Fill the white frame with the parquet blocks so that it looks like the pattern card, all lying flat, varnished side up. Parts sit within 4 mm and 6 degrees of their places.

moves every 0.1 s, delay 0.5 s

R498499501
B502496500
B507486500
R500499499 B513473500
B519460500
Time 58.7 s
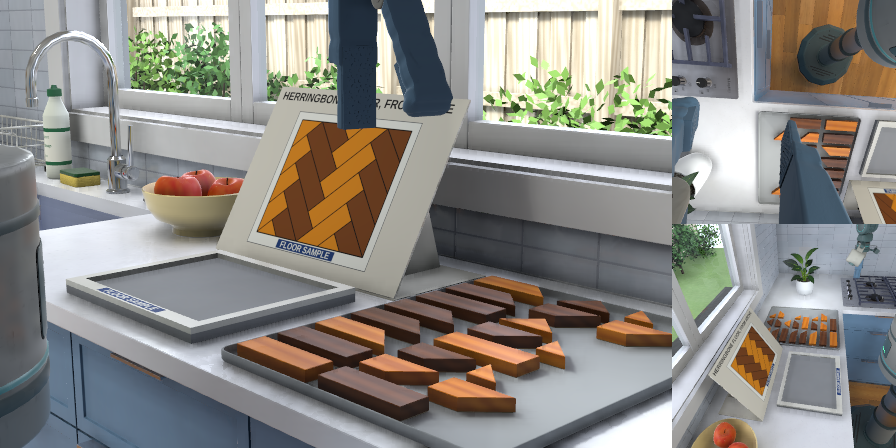C511 R507520456501600500451501587090e436394472

B524451500
B526445500
B527444499
B525447499
B522455500
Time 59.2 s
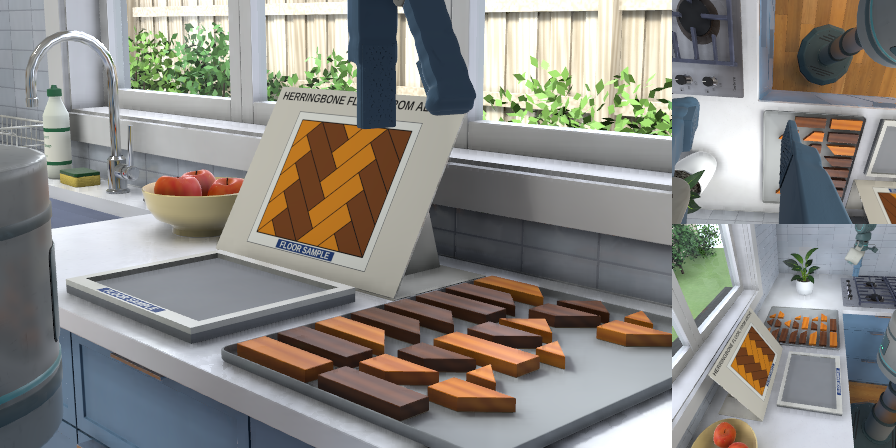C511 R513519452501600499451501587090e441394469

B516466500
B510479500
hold
hold
hold
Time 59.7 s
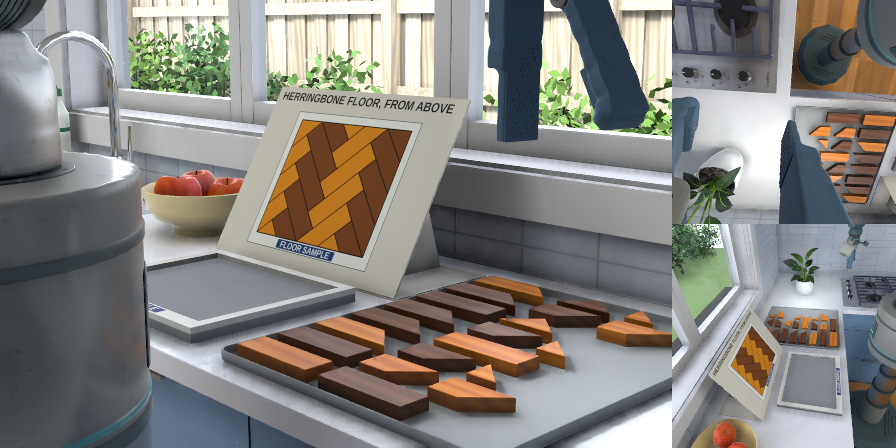C511 R538520433500600500452500587090e465394451

hold
hold
hold
hold
hold
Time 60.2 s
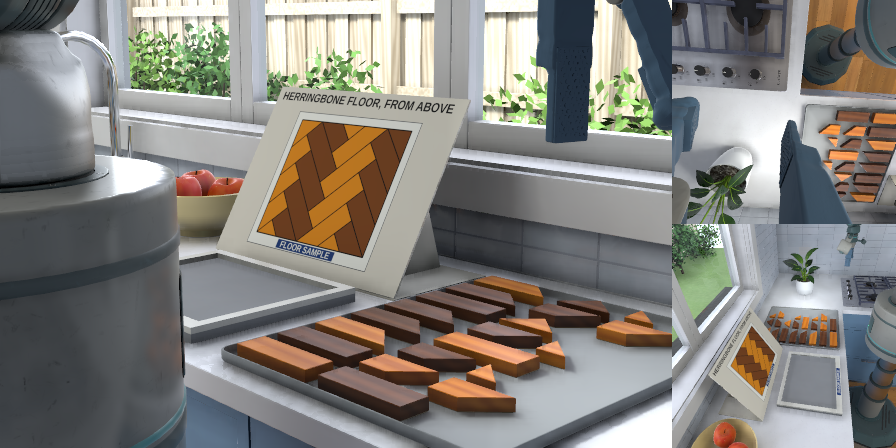C511 R544519430501600500451501587090e473393446

R498499501
R499503500e502505500
R499508500e502510500
R498514500e501516500
R498518501e501520500
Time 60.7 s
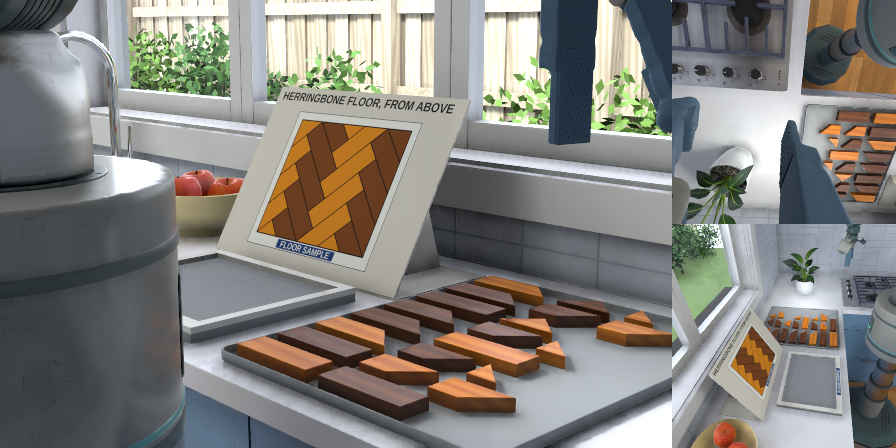C511 R544520429500600500452500587090e473394445

R498522501e503523500
R499525501e504524499
R498525500e504524499
R498522500e502523500
R498520500e501522500
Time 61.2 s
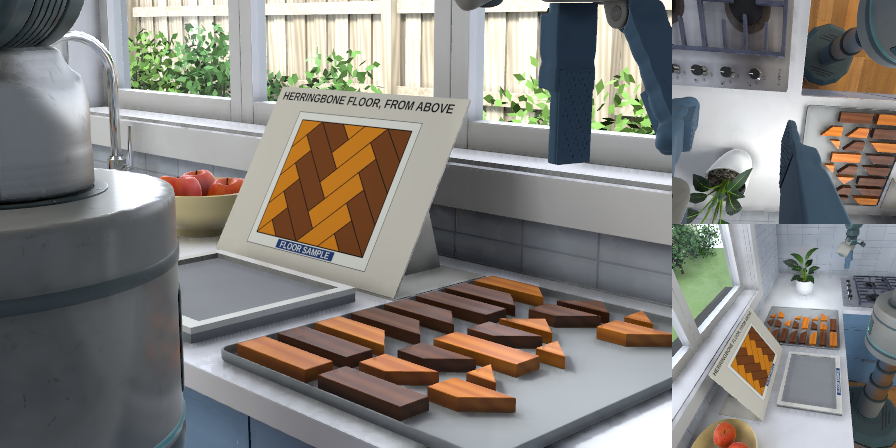C511 R544524429500600500451500587090e474397445

R499520501e502522500
R499520501e502522500
R499520500e502522500
R498519500e501522500
R498519500e500522500
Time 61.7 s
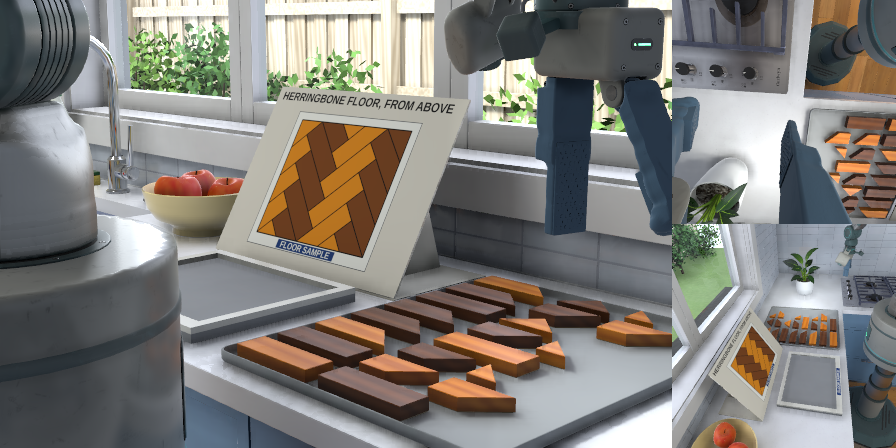C511 R544537429500600500451500587090e475409445

R498520501e501523500
R499521501e502523500
R499521500e502523500
R499520500e501523500
R498520500e500523500
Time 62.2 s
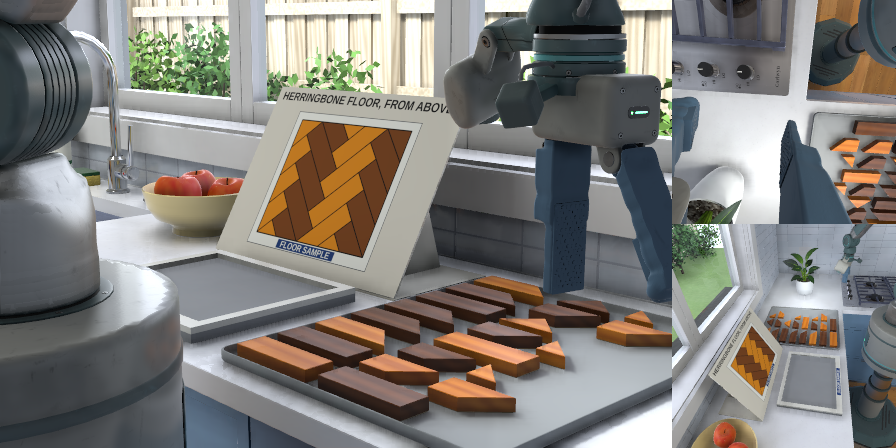C511 R544548429500600500451500587090e475420445

R498520501e501523500
R498520501e501523500
R499521501e502523500
R499521500e502523500
R499519500e501522500
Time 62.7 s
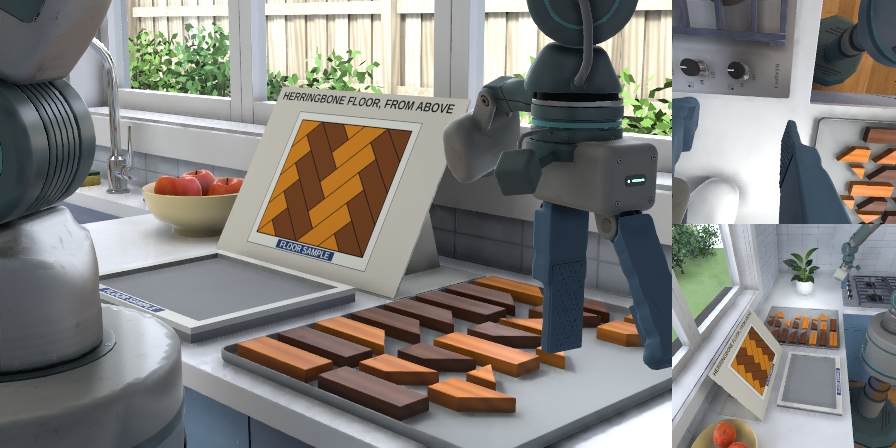C511 R544559429500600500451500587090e475431445

R498515500e498521500
R498510501e498516501
R498505501e499509500
hold
R499499500
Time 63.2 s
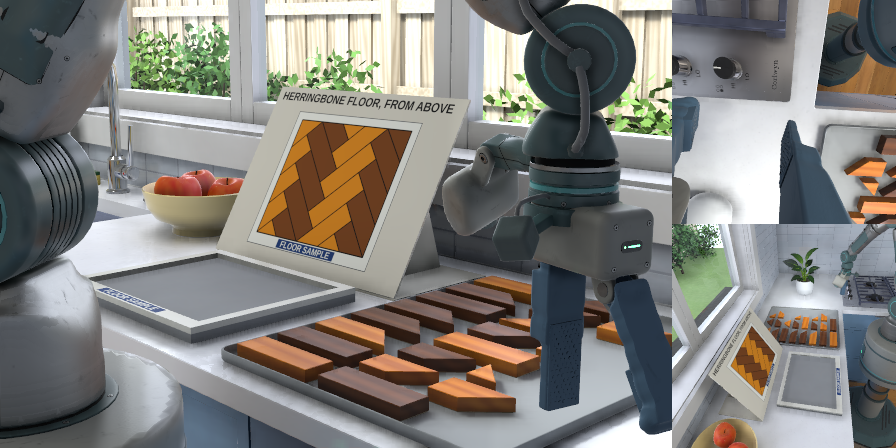C511 R544571429500600500451500587090e475443445

hold
hold
R502500512500496500460
R505500525500491500460
R509499541500485500460
R512499550500480500500
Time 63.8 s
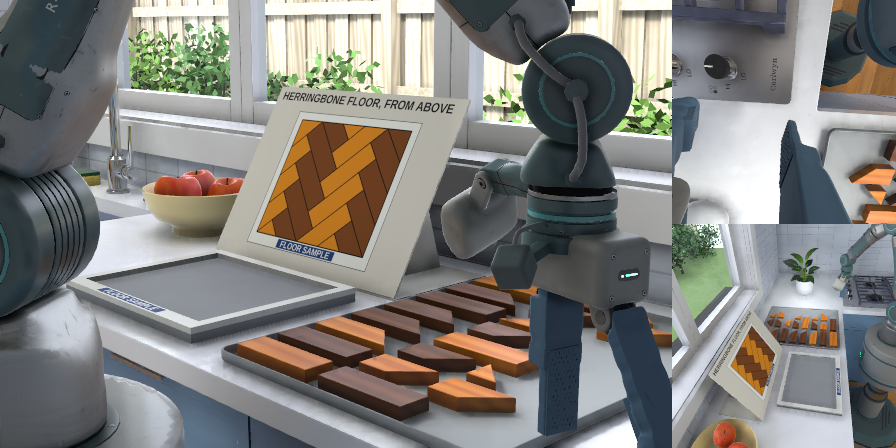C511 R544574429500600500452500587090e473449445

R514500557500475500464
R515501560501473500500
R515501561501472500500
R515501561501472500500
R515501561501471500500
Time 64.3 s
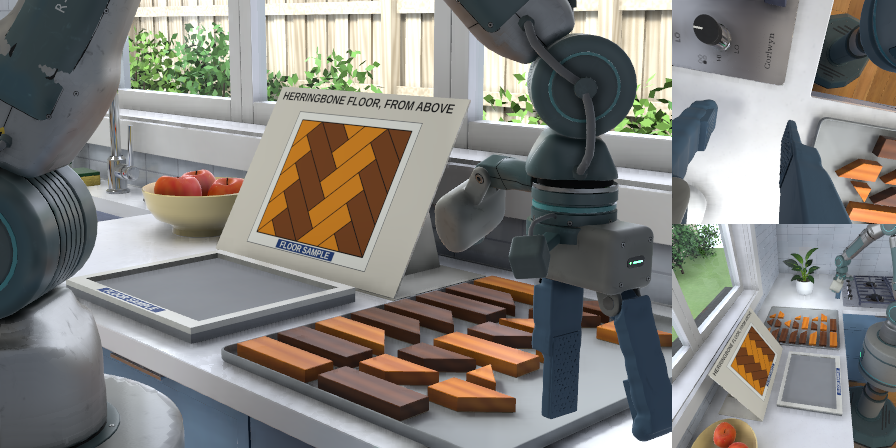C511 R547575441500600499439501579063e475449449

R515502561501471500500
R515502561501471500500
R515503561501471500500
R515502561502472500500
R515503561502473499500
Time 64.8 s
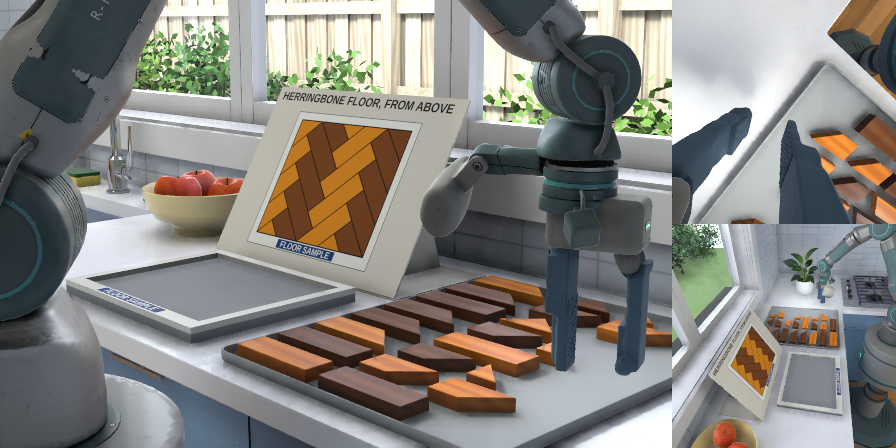C511 R556576475500600499407500537040e482453463

R516503561501474499500
R516503561501475500500
R515503561501476500500
R515503560501478500500
R515503560501480499500
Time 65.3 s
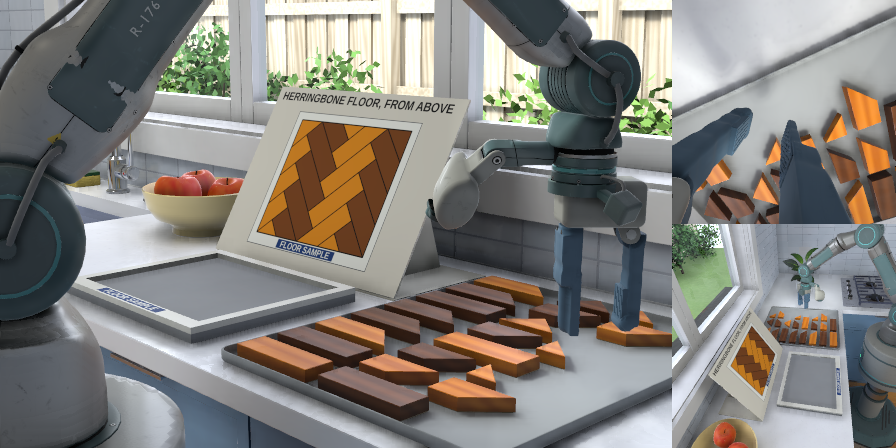C511 R564577506500600499401499487040e490461478

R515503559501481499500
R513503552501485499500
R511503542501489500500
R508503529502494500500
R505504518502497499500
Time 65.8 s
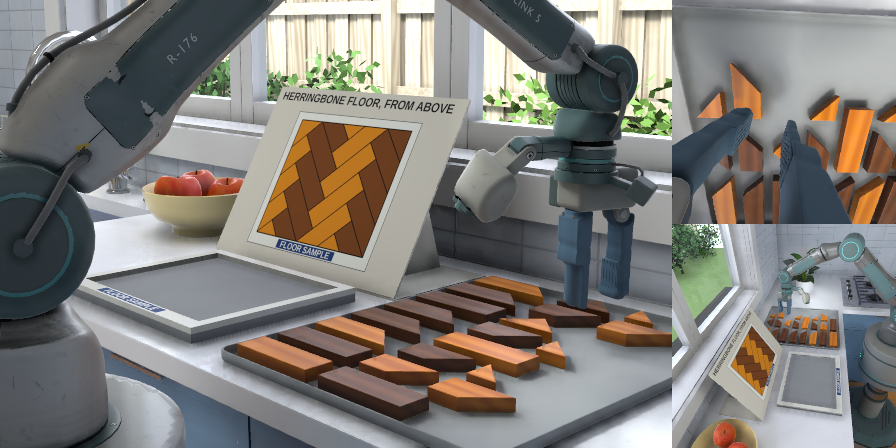C511 R572579534499600499413499451040e497472491

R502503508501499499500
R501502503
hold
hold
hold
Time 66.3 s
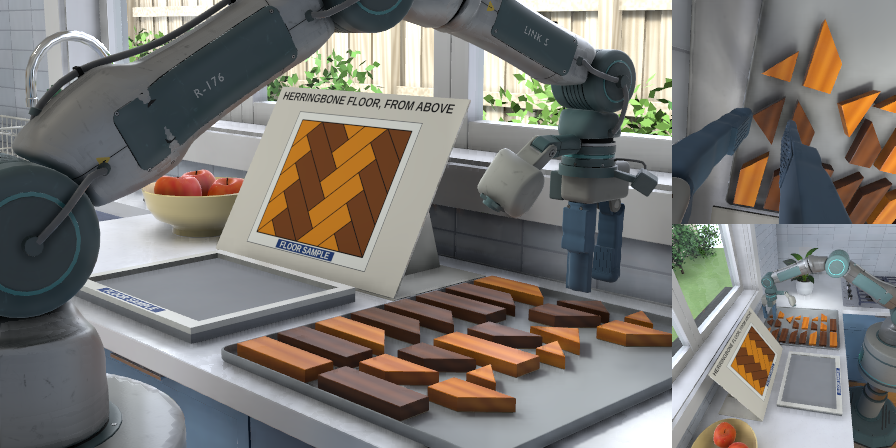C511 R578581557499600500425499434040e503490505

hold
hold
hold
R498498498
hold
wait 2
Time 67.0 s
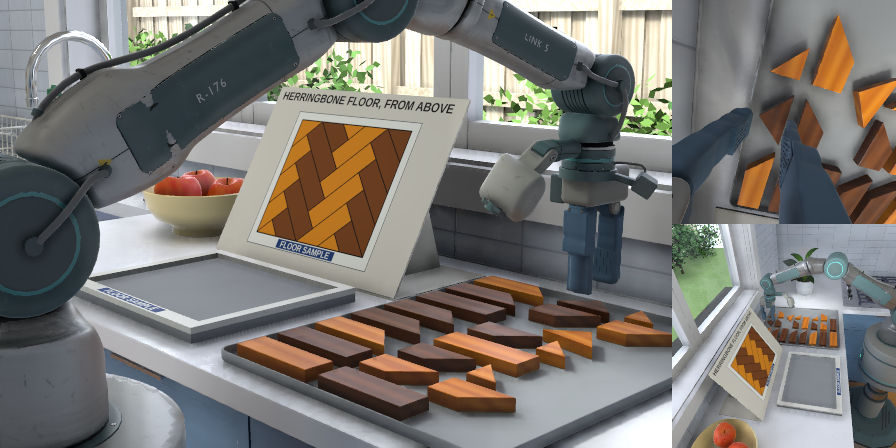C511 R578582558500600500425500433040e504491506

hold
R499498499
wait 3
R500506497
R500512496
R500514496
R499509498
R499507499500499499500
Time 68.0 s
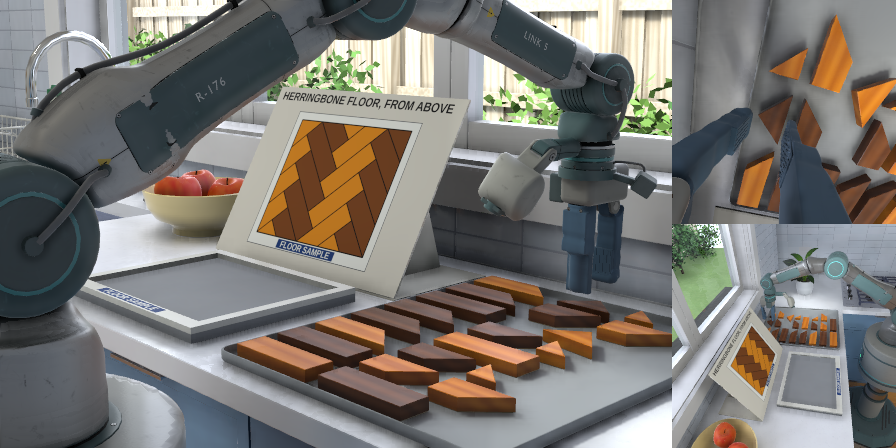C511 R578582558500600500425500433040e504490506

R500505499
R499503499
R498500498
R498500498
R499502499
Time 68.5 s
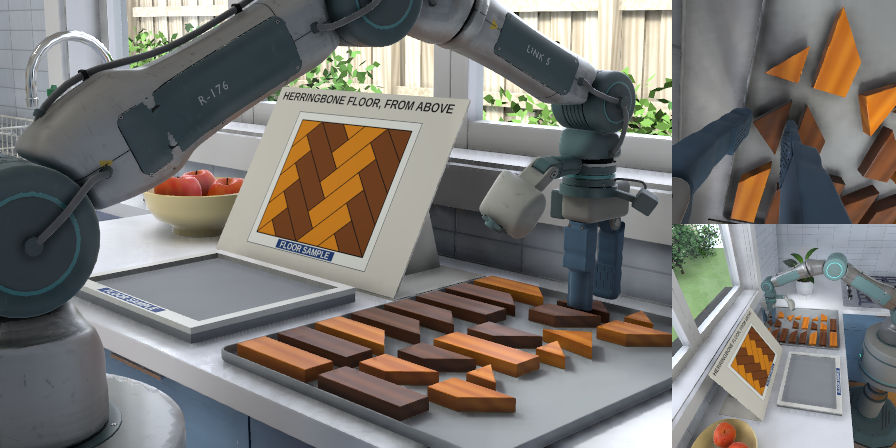C511 R578587557500600500425500433040e505492506

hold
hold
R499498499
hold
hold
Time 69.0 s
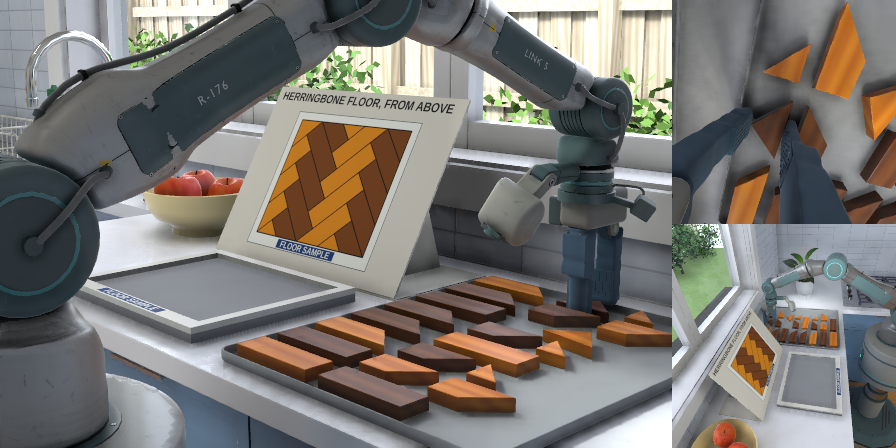C511 R578589557500600500426500433040e504492506

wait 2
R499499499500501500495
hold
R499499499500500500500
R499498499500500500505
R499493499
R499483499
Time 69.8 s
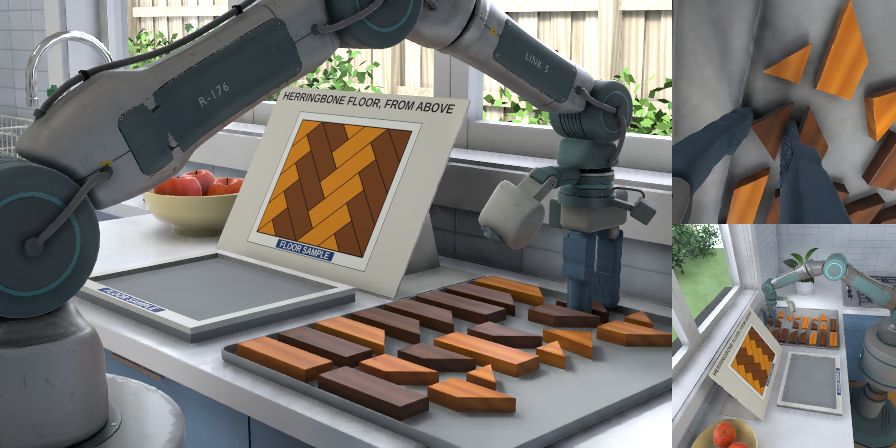C511 R578590557500600500426500433039e505492506

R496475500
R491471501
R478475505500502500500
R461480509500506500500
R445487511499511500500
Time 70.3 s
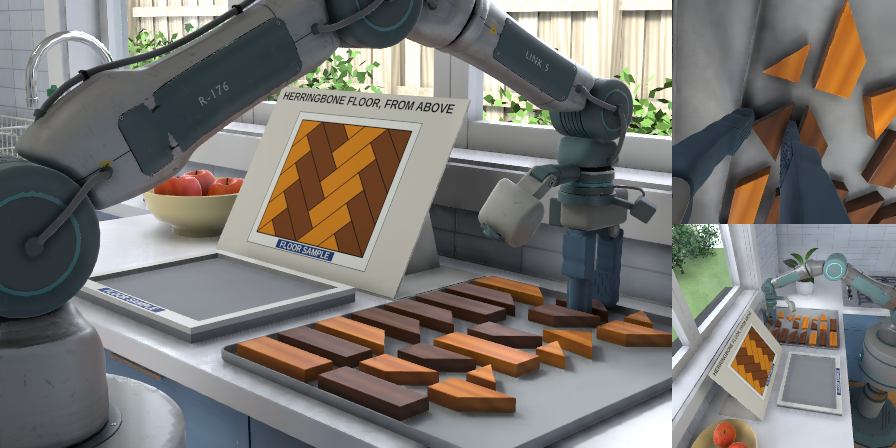C511 R578588557500600500425500433038e505492506

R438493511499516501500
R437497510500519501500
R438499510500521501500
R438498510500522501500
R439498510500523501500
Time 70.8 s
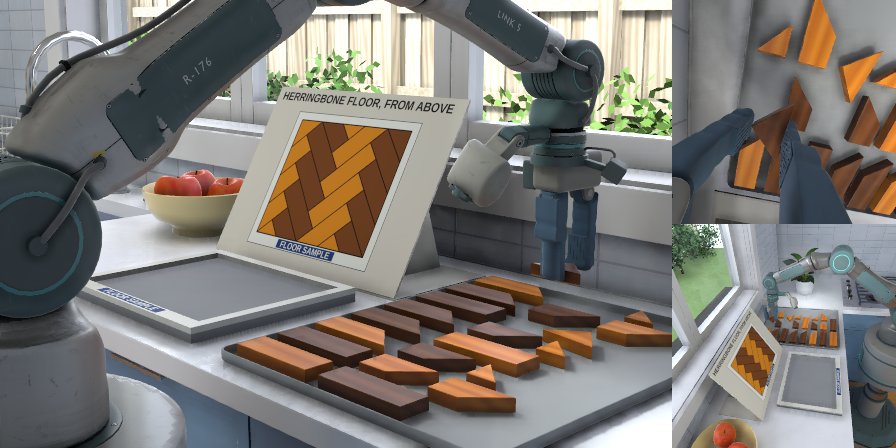C511 R567577560501600500422501438038e497482505

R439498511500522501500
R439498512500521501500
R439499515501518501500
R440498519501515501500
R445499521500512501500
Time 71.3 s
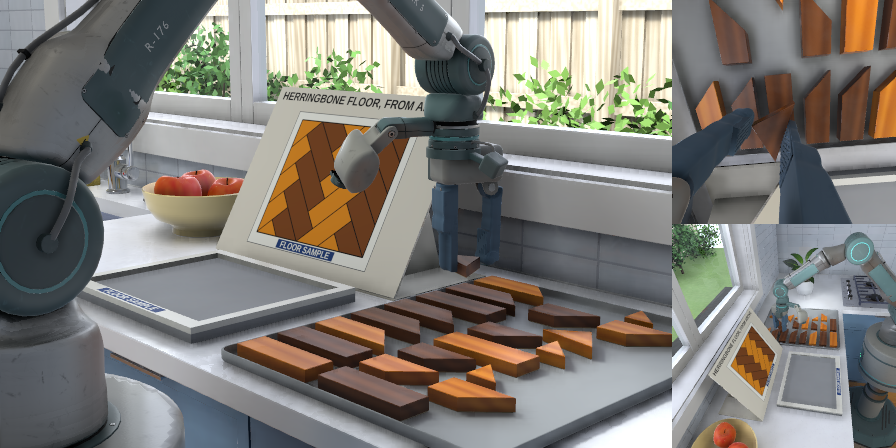C511 R535576566501600499405501470038e480467505

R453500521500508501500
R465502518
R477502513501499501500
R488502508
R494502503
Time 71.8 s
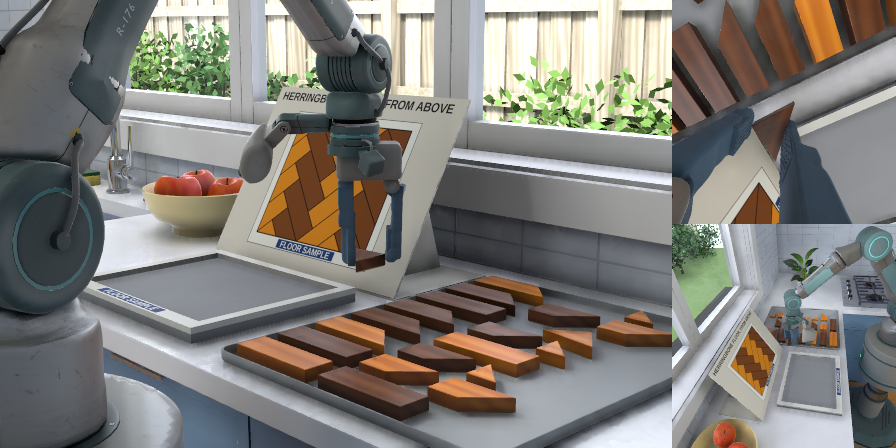C511 R504576574501600500400501502038e464460506

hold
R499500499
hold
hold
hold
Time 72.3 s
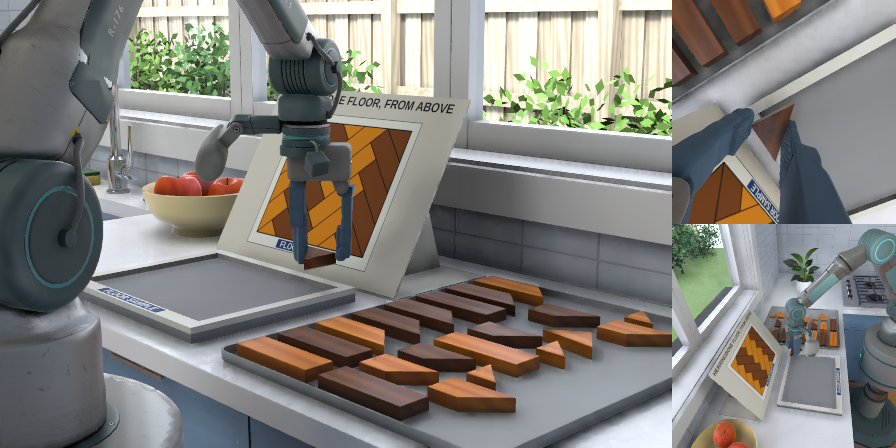C511 R491578582500600500400500506038e458460511

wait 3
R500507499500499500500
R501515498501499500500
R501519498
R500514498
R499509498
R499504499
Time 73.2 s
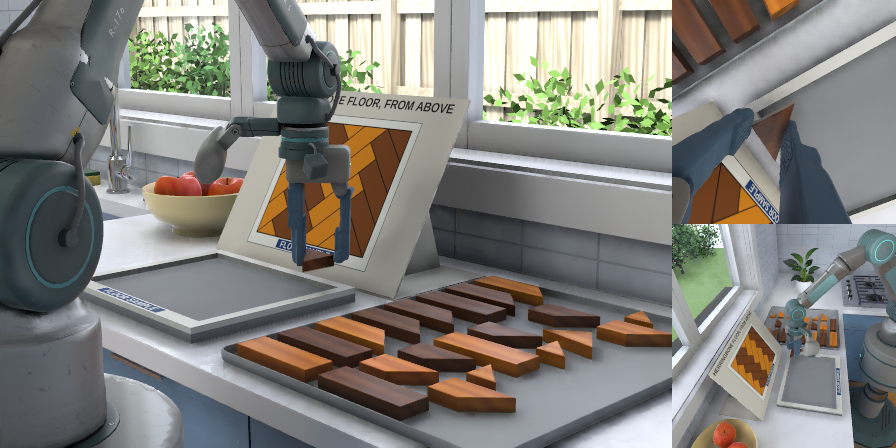C511 R490578582500600500400500506038e458460511

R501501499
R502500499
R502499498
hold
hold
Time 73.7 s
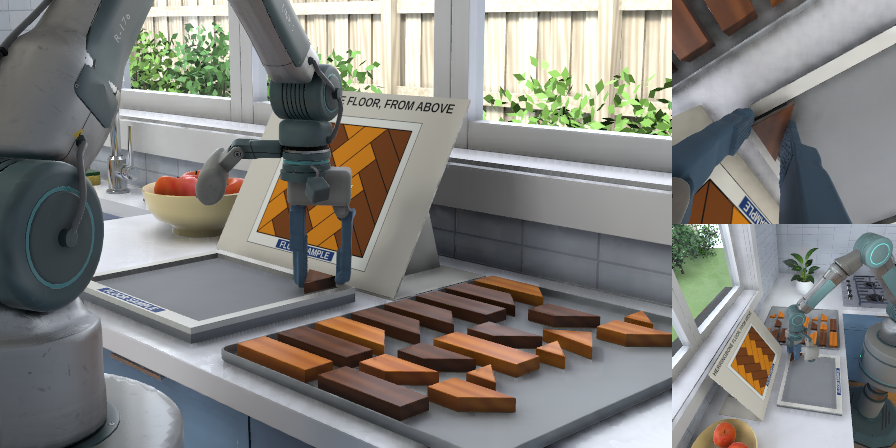C511 R491586582500600501400499505038e459463514

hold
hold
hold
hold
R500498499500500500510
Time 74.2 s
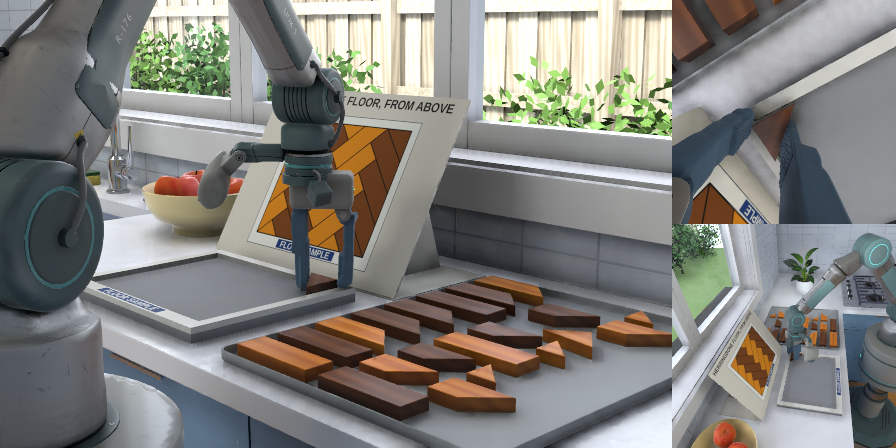C511 R491587582500600501400499505038e460464514

R500498499500500500505
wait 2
R499499499
R498499499
R498496499
R499490498
R500488498
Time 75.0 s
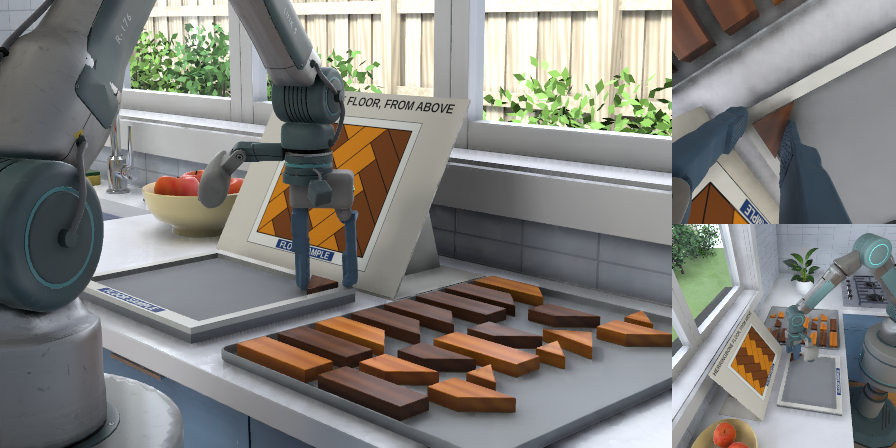C511 R492587582499600501400499505043e460464515

hold
hold
R499499499
hold
R502494496500501500500
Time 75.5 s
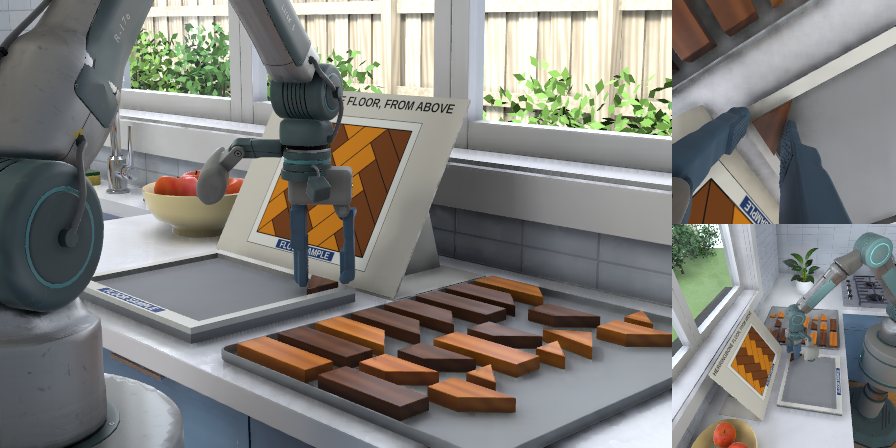C511 R491584582500600501400500505043e459462513

R508486491500502500500
R518483481500505500500
R530487470500510500500
R539493461500513500500
R544497457500515500500
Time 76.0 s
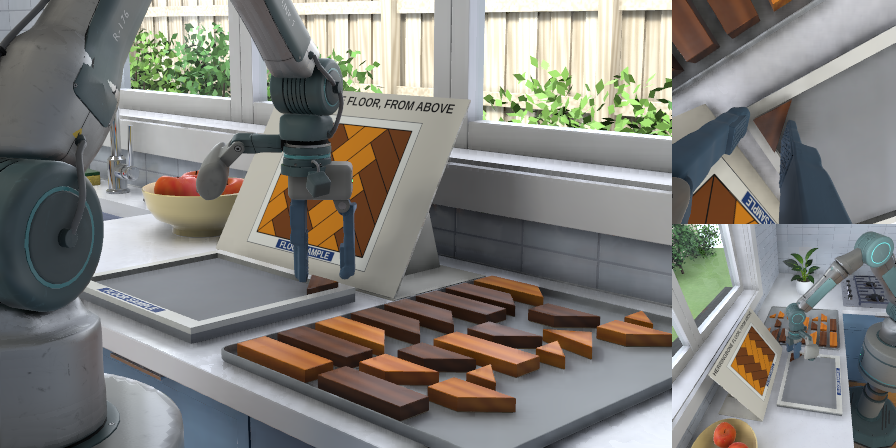C511 R491584582500600501400499505043e459462513

R545498456500516500500
R544499455499517500500
R544499455499517499500
R545498455499517499500
R545498455499516499500
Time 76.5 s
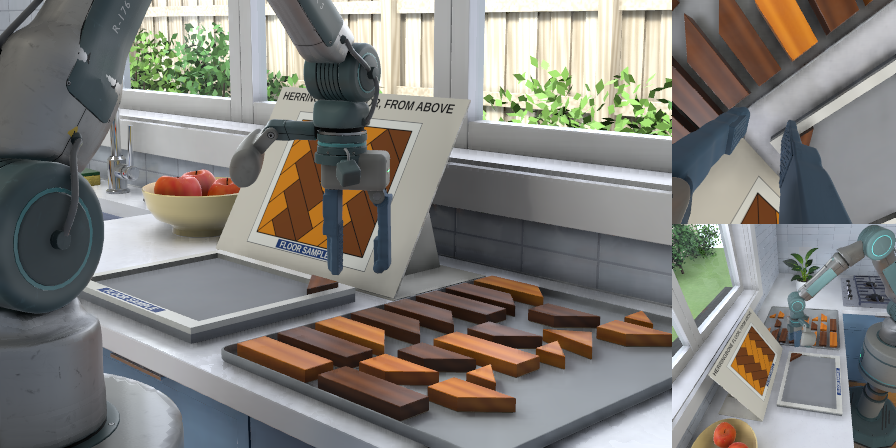C511 R505579569499600501402499520043e463459506

R545499456499516499500
R545500456499516499500
R545499456499516499500
R542500459499514499500
R535503464500512499500
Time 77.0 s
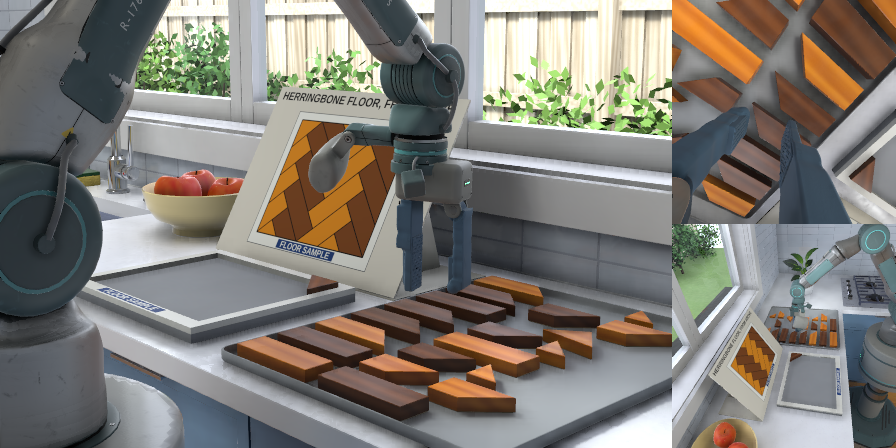C511 R528578547499600501412499548043e472457495

R526506474500508499500
R516507483499505499500
R508506492
R503505496
R500503499500500500500
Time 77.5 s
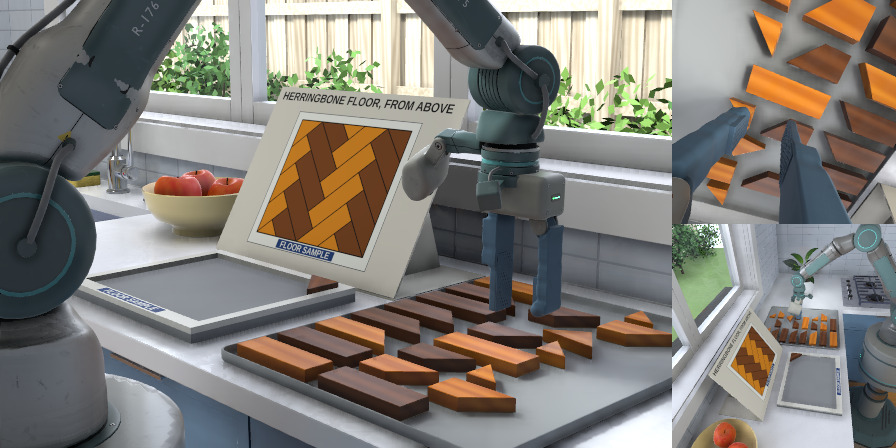C511 R551579525499600500428499570043e483459486

hold
hold
R499498500
hold
hold
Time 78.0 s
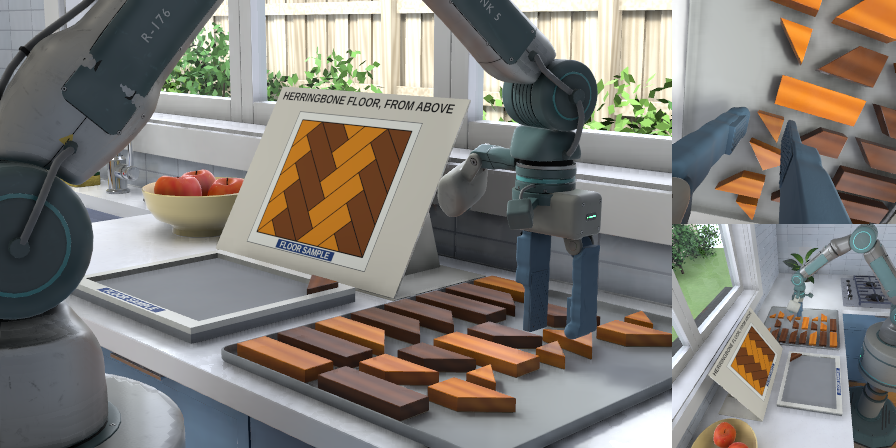C511 R557582519500600500433500574043e489462484

hold
R499499501
hold
hold
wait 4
R499505499500500499500
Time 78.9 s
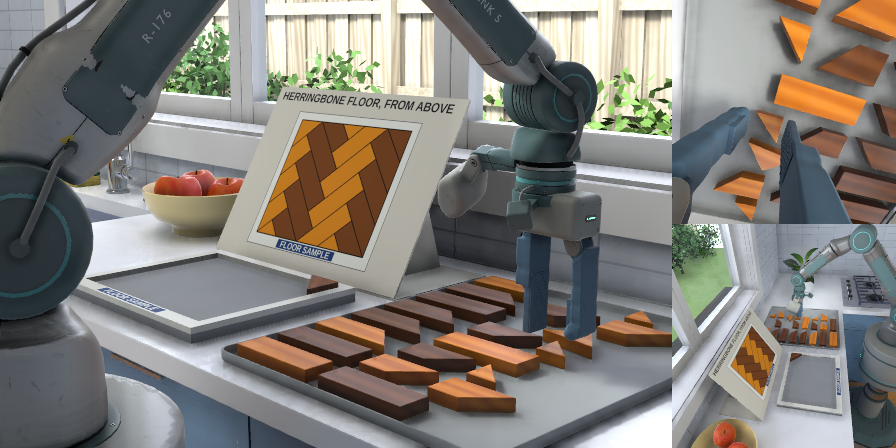C511 R557583519499600500433500574043e489462484

R500512498501500499500
R499515499
R499513499
R499510500
R499506499
R499502499
hold
R499499500
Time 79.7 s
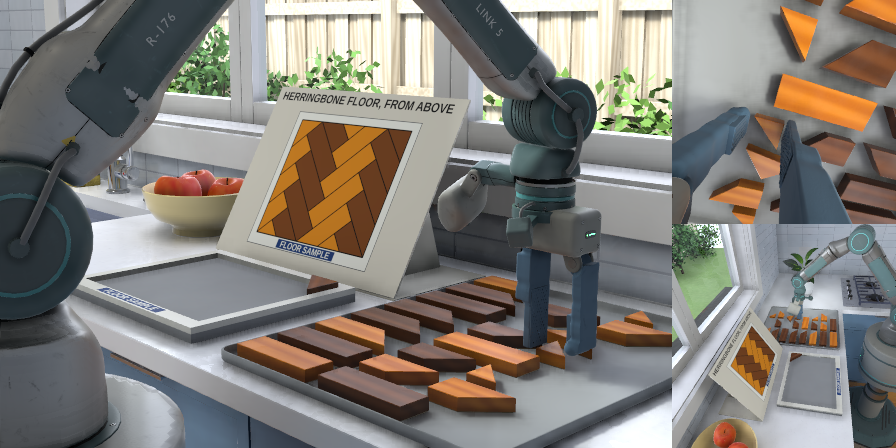C511 R557588519500600501433499574043e491464485

hold
hold
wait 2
R499499500500500500491
hold
hold
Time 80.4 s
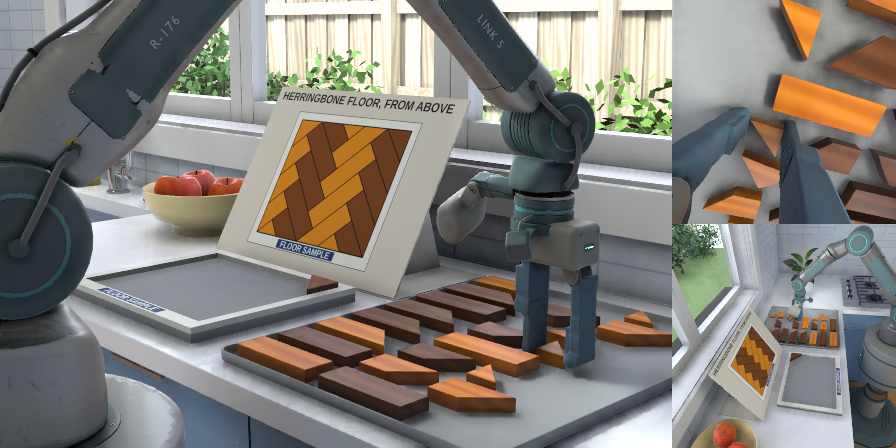C511 R557590519500600501433499574043e492465485

hold
R500493499
R500483499
R497475502
R491474507500498500500
R481479517500495500500
R470485529500492500500
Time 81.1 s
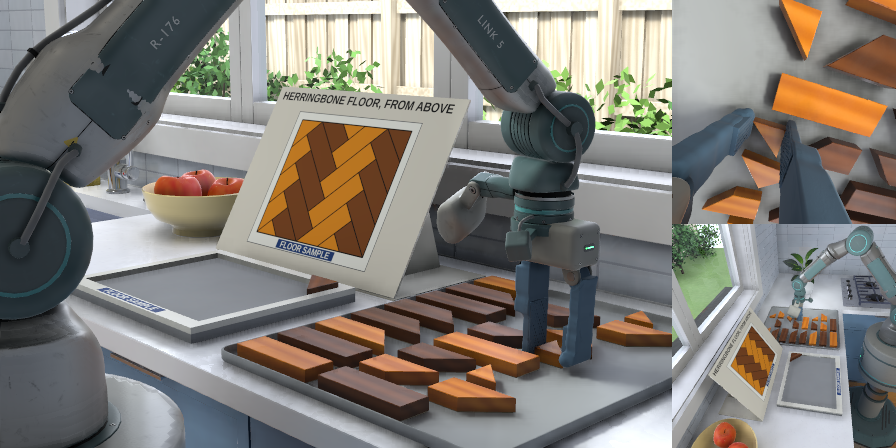C511 R557590519500600501433499574038e492465485

R460491540500490500500
R455496544500488500500
R454498546500487500500
R453499545500487501500
R453499545500487501500
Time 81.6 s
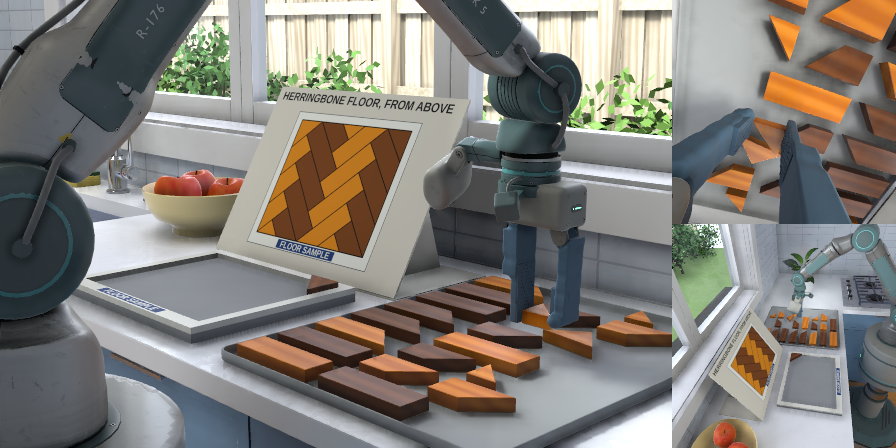C511 R552580523500600501430500571038e486461485

R454499545501487501500
R454499545501487501500
R454499545501487501500
R454499545500488501500
R454499545500488501500
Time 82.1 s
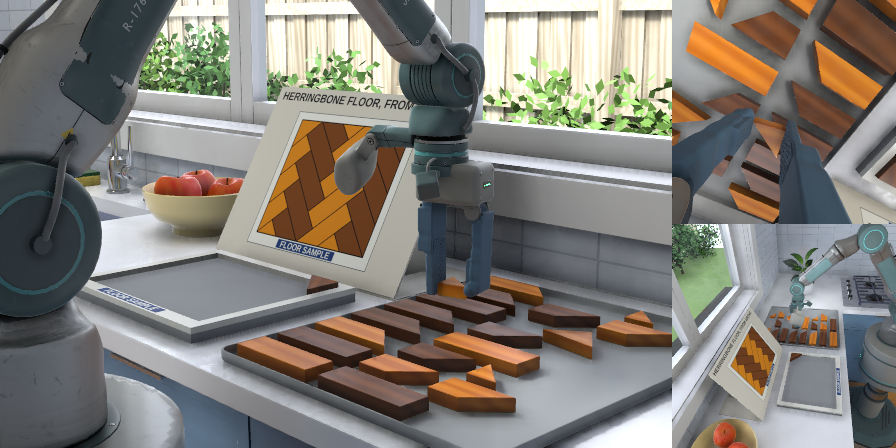C511 R530579546501600500416501555038e475457494

R454499546501488501500
R454499545501488501500
R454499545501488501500
R454498545501488501500
R457500541501490501500
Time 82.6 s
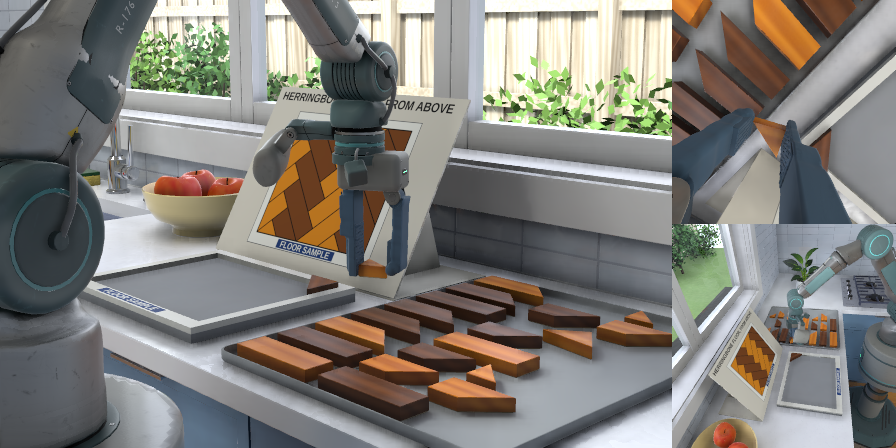C511 R506579570501600499406501534038e465459504

R463501535501492501500
R473503526501494500500
R483504517501496500500
R490505509501497501500
R496504503500499501500
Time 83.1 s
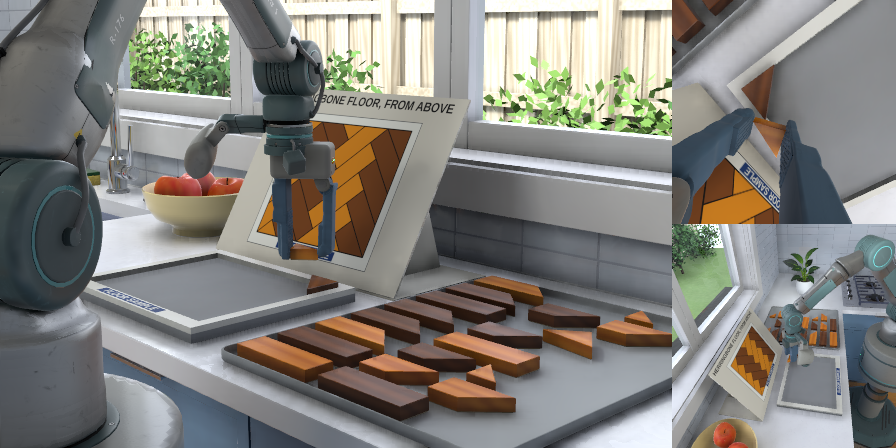C511 R483578594500600500401500514038e456464517

hold
R499499499
hold
hold
hold
